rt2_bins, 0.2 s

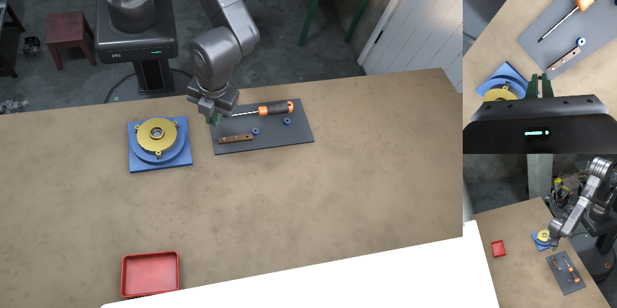R 538 190 85, 0 0 -100, 56 83 0, 8. Base. Camera 986 120 750, -46 13 -88, 18 98 6

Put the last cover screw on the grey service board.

0 137 164 117 127 128 60 254 128 128 128
